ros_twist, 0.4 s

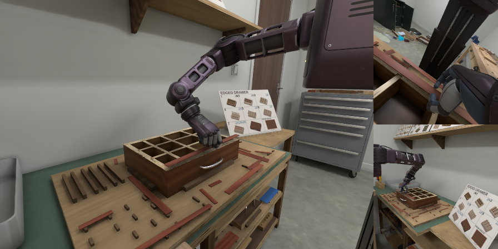R 345 -6 113, -3 -22 -97, -99 11 1, 8, tips 14 23 91, 15 49 93, 5 38 53, -9 35 47, -18 35 42. Base. Camera 106 458 322, 57 -78 -25, -81 -59 0

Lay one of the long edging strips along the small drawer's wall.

twist: {linear: {x: 0.003, y: -0.002, z: -0.009}, angular: {x: 0.00, y: -0.02, z: -0.02}}
gripper: {position: 0.000}
thumb: {thumb_x: 0.000, thumb_y: 0.000, thumb_z: 0.000}
index: {index_x: 0.000, index_y: 0.000, index_z: 0.000}
middle: {middle_x: 0.000, middle_y: 0.000, middle_z: 0.000}
ring: {ring_x: 0.000, ring_y: 0.000, ring_z: 0.000}
little: {little_x: 0.000, little_y: 0.000, little_z: 0.000}
cmd_vel: {linear: {x: 0.000, y: 0.000}, angular: {z: 0.000}}
